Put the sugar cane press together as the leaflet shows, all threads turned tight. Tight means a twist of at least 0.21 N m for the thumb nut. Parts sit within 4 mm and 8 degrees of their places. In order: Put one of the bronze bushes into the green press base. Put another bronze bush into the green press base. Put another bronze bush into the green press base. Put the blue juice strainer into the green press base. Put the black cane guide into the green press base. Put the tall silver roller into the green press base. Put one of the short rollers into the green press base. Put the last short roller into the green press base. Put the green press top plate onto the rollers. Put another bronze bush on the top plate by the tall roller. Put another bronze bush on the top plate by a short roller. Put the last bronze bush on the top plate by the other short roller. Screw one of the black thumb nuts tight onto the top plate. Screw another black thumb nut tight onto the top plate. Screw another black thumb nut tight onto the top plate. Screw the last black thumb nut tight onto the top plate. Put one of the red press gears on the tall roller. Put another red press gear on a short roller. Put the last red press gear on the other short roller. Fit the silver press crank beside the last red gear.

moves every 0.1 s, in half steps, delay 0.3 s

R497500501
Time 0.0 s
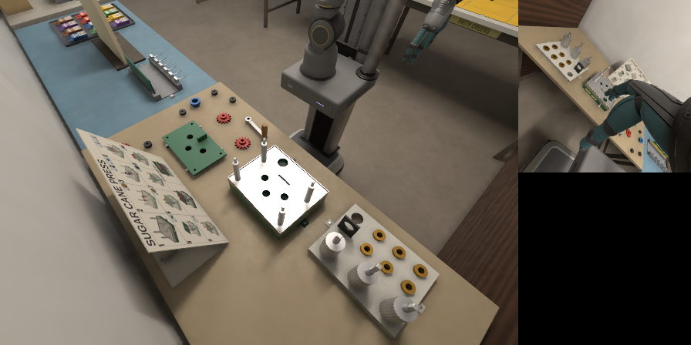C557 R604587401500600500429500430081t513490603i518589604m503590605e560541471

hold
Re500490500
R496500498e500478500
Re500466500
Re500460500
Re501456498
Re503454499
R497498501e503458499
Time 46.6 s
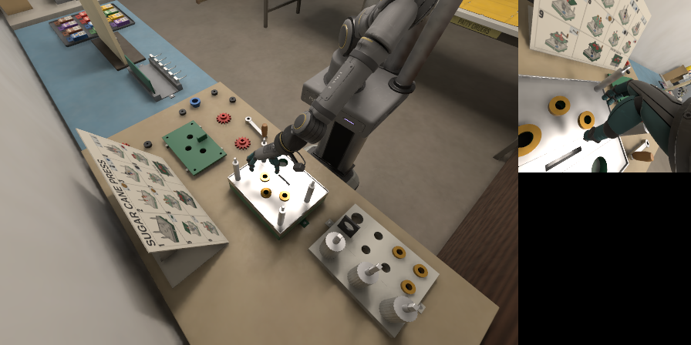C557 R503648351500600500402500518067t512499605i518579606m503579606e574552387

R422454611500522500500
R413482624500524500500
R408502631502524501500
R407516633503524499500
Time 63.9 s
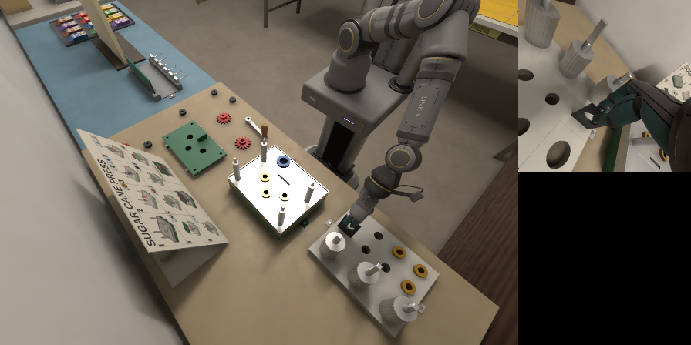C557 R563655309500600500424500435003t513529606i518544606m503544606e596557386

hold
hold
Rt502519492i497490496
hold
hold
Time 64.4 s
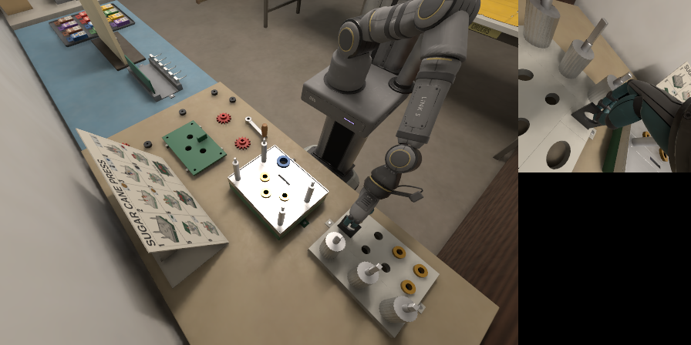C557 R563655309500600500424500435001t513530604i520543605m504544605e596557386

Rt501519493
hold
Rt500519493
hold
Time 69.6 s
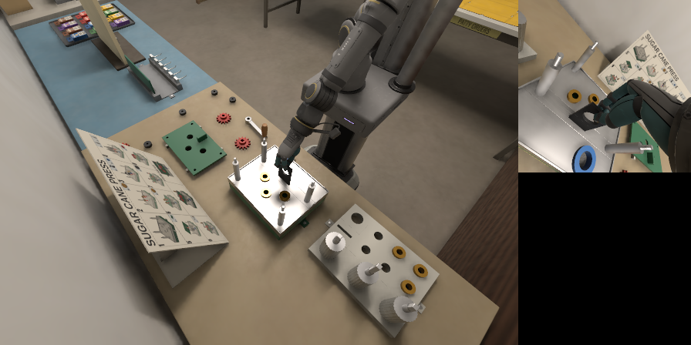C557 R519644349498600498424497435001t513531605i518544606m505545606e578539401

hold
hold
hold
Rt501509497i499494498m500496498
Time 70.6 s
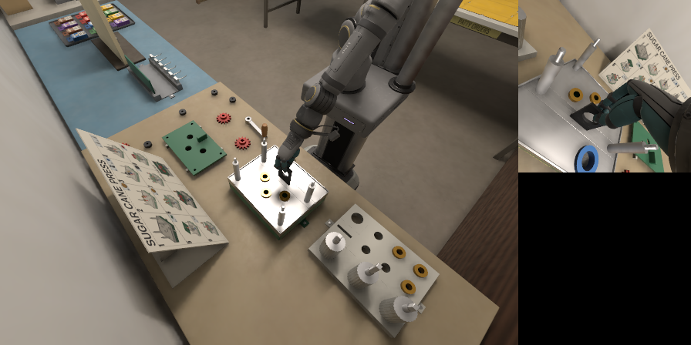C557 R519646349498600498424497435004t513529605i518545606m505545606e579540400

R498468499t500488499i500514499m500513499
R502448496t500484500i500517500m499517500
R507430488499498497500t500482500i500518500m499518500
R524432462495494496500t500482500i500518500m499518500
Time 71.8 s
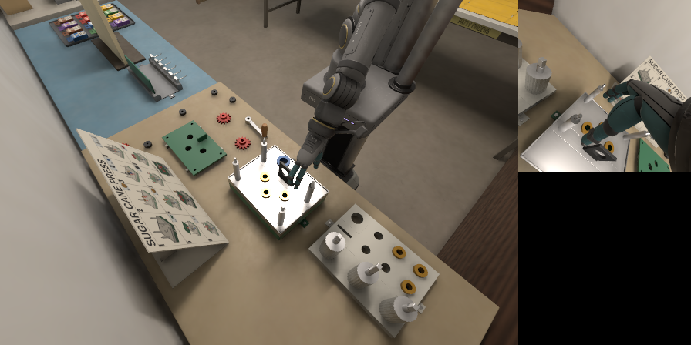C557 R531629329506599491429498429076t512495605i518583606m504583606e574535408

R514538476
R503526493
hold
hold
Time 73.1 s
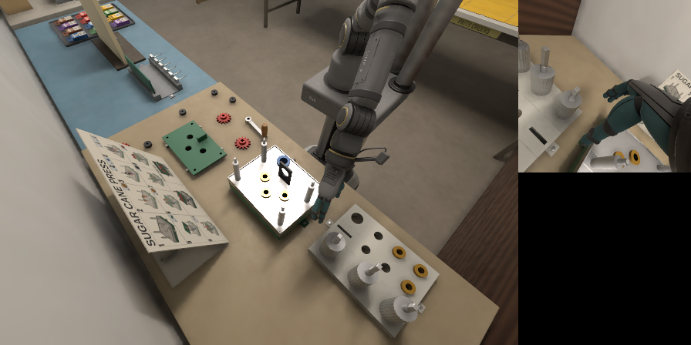C557 R543635312514598486435499424076t512495605i518583606m504584606e572541398

R570474386489484485500
R574480381490484483500
R566500391489484485500
R554524410491486485500
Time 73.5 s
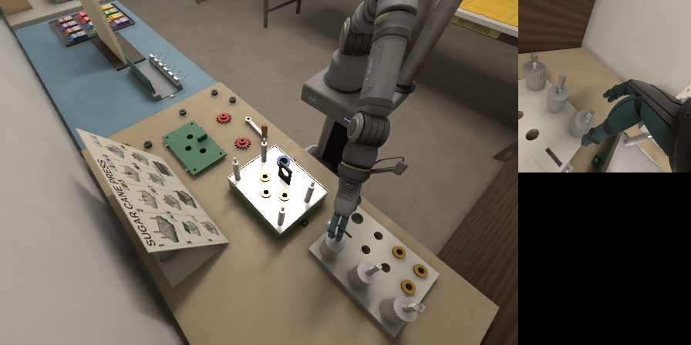C557 R551631298522596483440500420076t512495605i518583606m504584606e569544395

R539554436493490491500
R524578462494494493500
R512584481
R505570493
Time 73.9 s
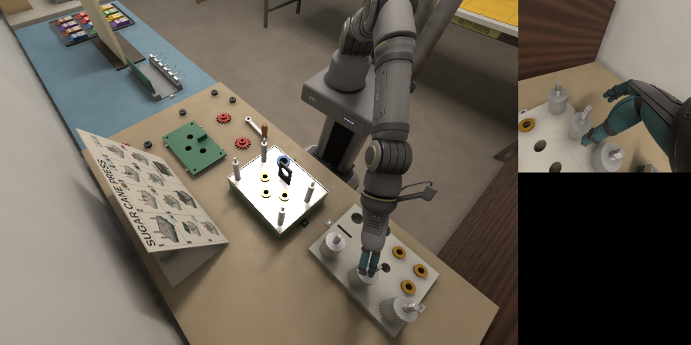C557 R563631280531593481448500415076t512495605i518583606m504584605e566554385

R500546500
hold
hold
hold
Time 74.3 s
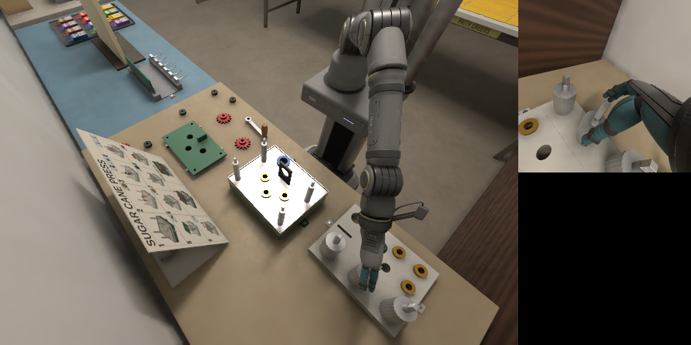C557 R565644277534592480449500414076t512495605i518583606m504584605e565564379

hold
R497510501t500502500i500498500m500498500
R496520500t500504500i500496500m500496500
R495532502m500496500
R496536500t500503500i500497500m500495500
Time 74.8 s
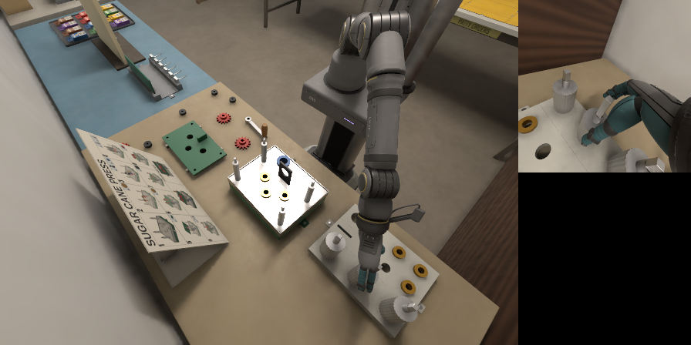C557 R565646277533592480449500414076t512495605i518583606m504584605e565565379

R497534503t500503500i500497500m500495500
R499528502t500503500i500497500m500495500
R499518502t500503500i500497500m500495500
R499510502t500503500i500497500m500495500
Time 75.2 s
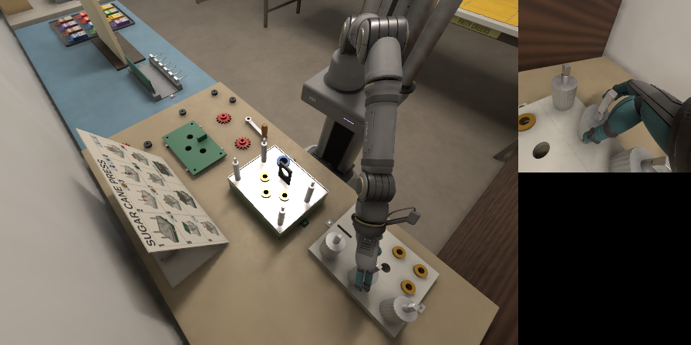C557 R565650277533592480449500414067t513499605i518579606m504579605e565568377

Rt500503500i500497500m500495500
Ri500497500m500495500
Rt500503500i500497500m500495500
Ri500497500m500495500
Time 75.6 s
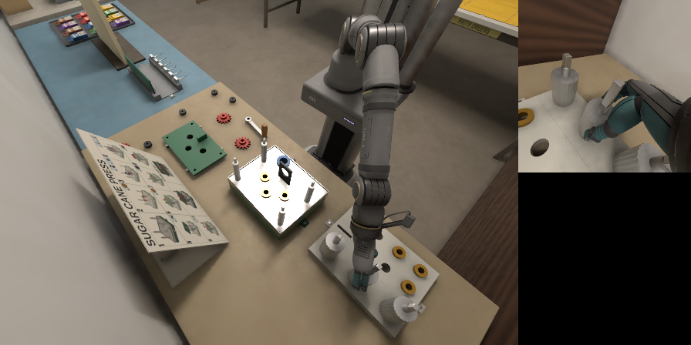C557 R565654277533592480449500414059t513503605i518575606m504573605e565570376

Rt500503500i500497500m500499500
Rt500503500i500496500
Rt500503500i500496500
Rt500503500i500496500
Rt500505499m500497499
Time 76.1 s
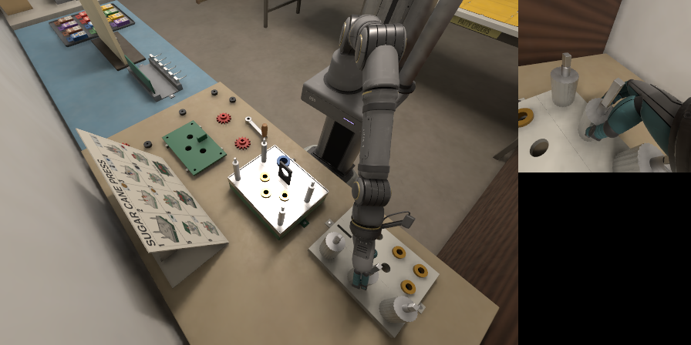C557 R565655277533592480449500414050t513506605i518571606m504568606e565571376

Rt501520497i499487498m500492498
Rt503534492i499478495m500487497
Rt503537489i499475494m500486496
R497496501t504539488i499473493m500483496
R497492501
R497484501t504539487
R499476502
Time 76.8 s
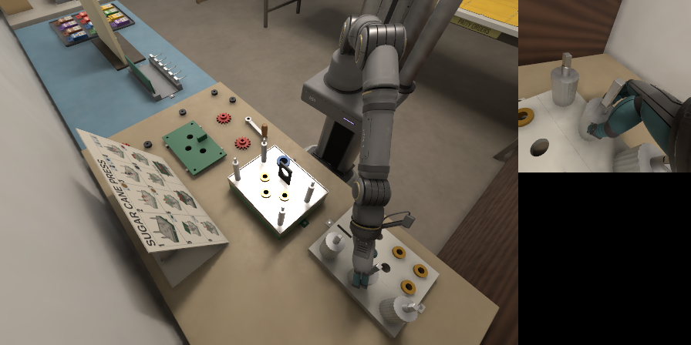C557 R565655277533592480449500414044t512511604i517567605m503567605e565571376

R499464502
R499452502
R497440501
R497422503
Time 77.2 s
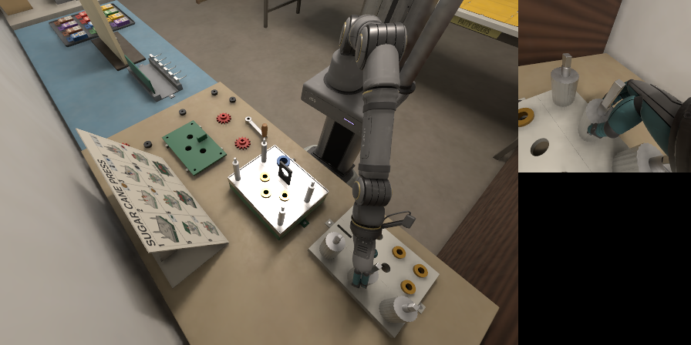C557 R565654277533592481449500414044t511510605i516567605m503566606e565570377

R494402504500502500500
R493380506
R487372516500508500500
R476372527500516500500
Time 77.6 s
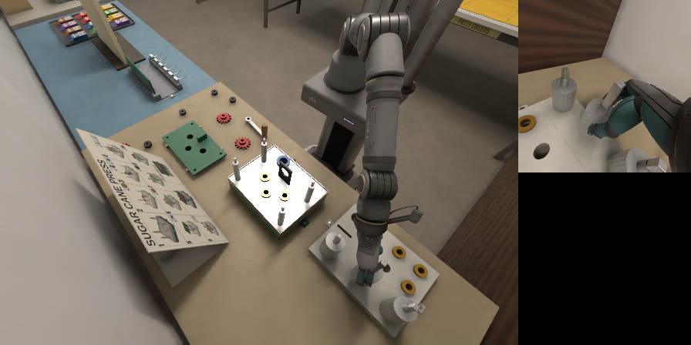C557 R565645277533592480449500414044t511510605i516566605m502566606e565566378

R460384544500530500500
R441400565500544500500
R422422585500560500500
R406440604500572500500
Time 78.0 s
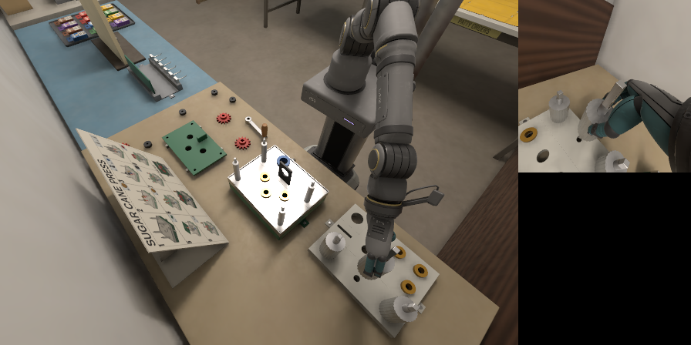C557 R562626279532592478444500417044t511510605i516566605m502566606e566556384

R393456614500582500500
R386468620500586500500
R385478624499588502500
R385488624499590502500
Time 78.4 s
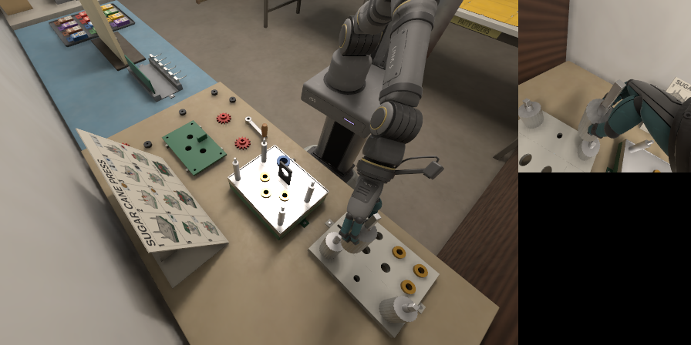C557 R550615292524592469420500440044t511510605i516566605m502566606e574544394

R385496624499590502500
R386502622499588502500
R390512615501584503500
R400524606502576501500
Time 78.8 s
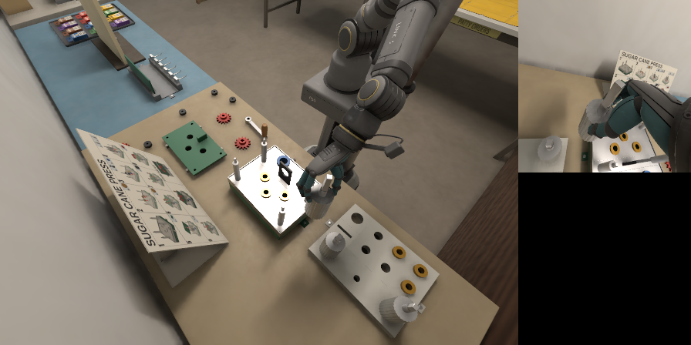C557 R531613311506592461401501486044t511510605i516566605m502566606e583540401

R416538589502564501500
R435552570502550501500
R454566550501536503500
R475576531501522503500t507540487
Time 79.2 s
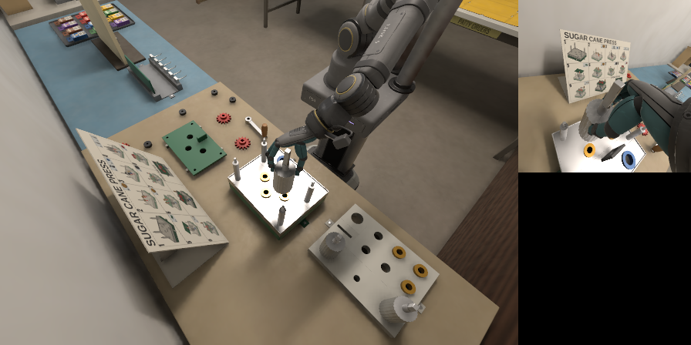C557 R513617329489592462405501531044t511510605i516566605m502566606e586541399

R487572516
R496556509
R498532506
hold
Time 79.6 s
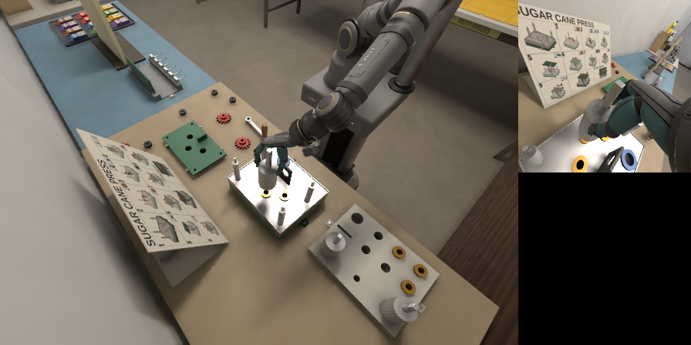C557 R505629337480592466413500550044t511510605i516566605m502566606e586547392

hold
hold
R500490504
hold
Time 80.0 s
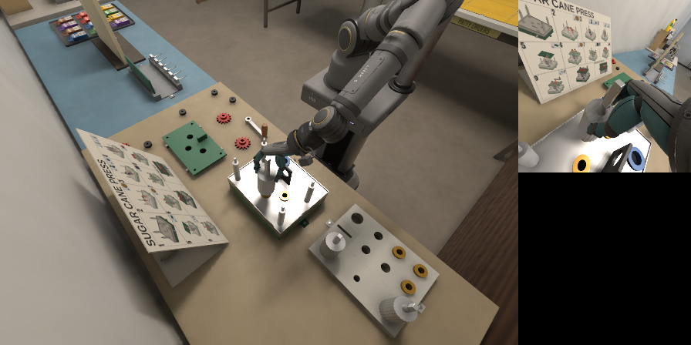C557 R505636337480592467414500551044t512510605i516566605m502566606e586552387

hold
R502494505
R501500507500498500500t504540486
R501502507
R500502504
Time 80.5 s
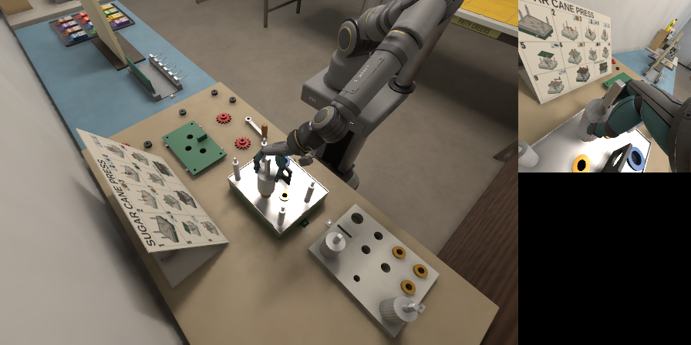C557 R505636337480592467414500551044t512510605i516566605m502566606e586552387

R500500504
R500502504
hold
hold
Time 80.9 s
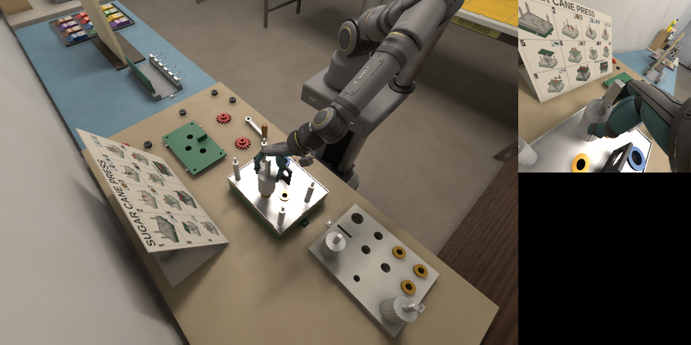C557 R505637337480592467413500550044t512510605i516566605m502566606e586552387

hold
hold
hold
hold
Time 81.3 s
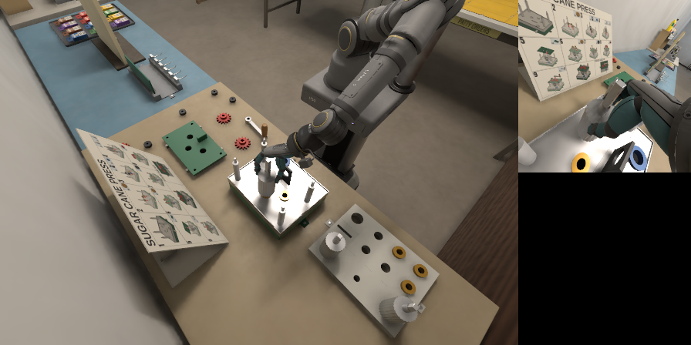C557 R505639337480592467413500550044t512510605i516566605m502566606e587553386

R500488504
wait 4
R497498501502498496500
R498504499504498495500
R498508499504498495500
R499510502
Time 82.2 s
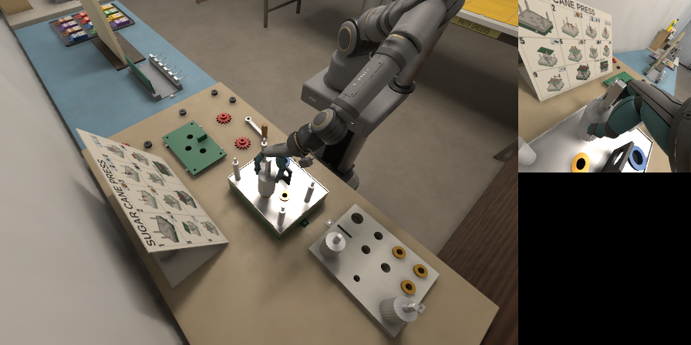C557 R505639338480592467413500550044t512510605i516566605m502566606e587553387

R499508502
R499508502
hold
R500500504
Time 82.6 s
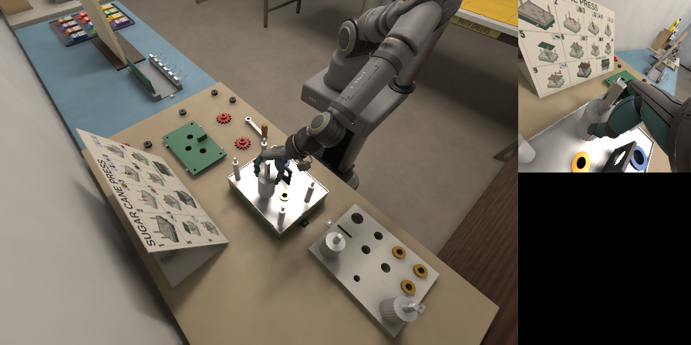C557 R505641337483593468413500549044t512510605i516566605m502566606e585554385

hold
hold
hold
R499502502t502531492i501480495m501488496
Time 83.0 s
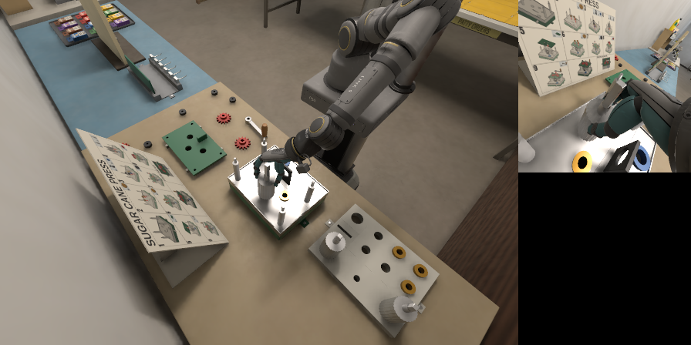C557 R505643337483593468413500549044t512510605i516566605m502566606e585555385

R499500502t500511499i500493499m500496499
R499498502t499500500i500501500m500501500
R499496502t500499500i499502500m500502500
R499494502t500499500i499502500m500502500
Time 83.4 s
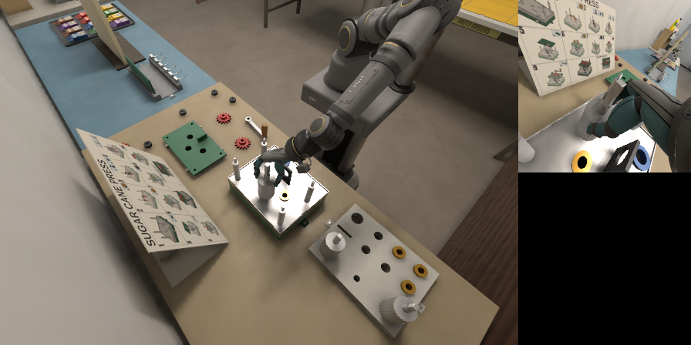C557 R505643337483593468413500549044t513510605i517566605m503566605e585555384

R499492502t500499500i499502500m500502500
R499478502t500495499i500505500m500505500
R497460501t500492499i501510500m500510500
R498426499t500489500i501514500m500514500
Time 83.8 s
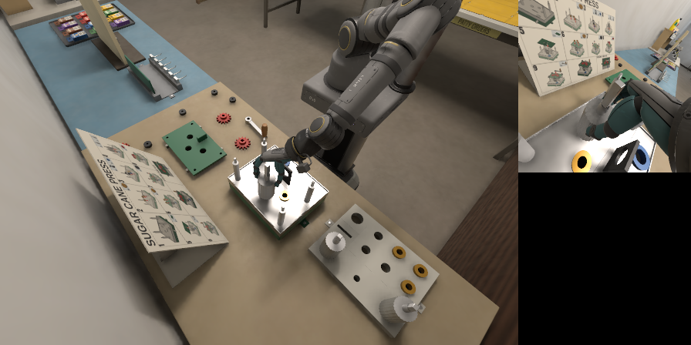C557 R505643337483593468413501549049t513507605i516569605m503568606e585555385

R502396496501498498500t500491500i501512500m501511500
R512382487503492497500i501505499
R524388478506486496500i501499500
R547420454510472496500i500498500
